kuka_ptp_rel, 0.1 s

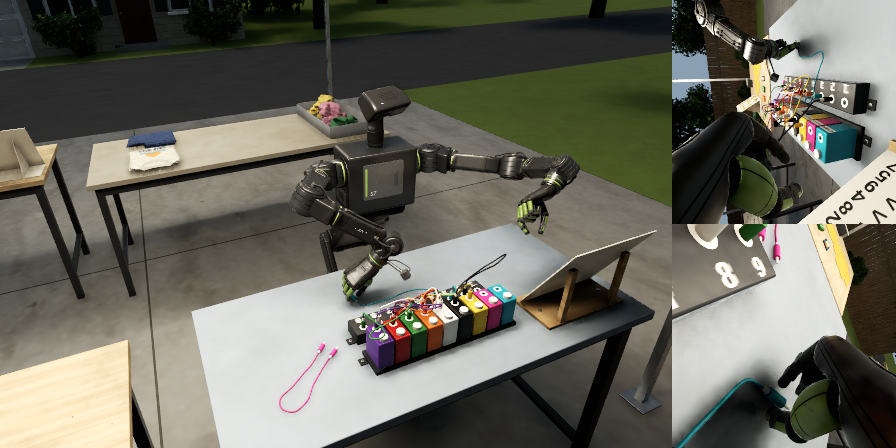R joints 104 29 -123 97 87 -104 130, 436 -254 19, -35 -12 -93, 29 -96 1, 13, tips 15 27 124, 15 66 126, 6 44 74, -10 40 66, -21 39 60. L joints 88 49 -63 65 123 -78 -112, 609 259 240, 65 -29 -70, 40 91 0, 13, tips 15 -27 124, 16 -66 126, 7 -44 74, -10 -40 66, -21 -39 59. Torso joints 361. Base. Camera 1524 -659 935, -83 27 -49, 33 94 -4

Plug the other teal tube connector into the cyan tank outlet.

R: PTP_REL {A1 -0.09, A2 -0.03, A3 0.01, A4 0.02, A5 -0.03, A6 0.03, A7 0.09}
R: GRIP(12.3)
L: GRIP(13.1)
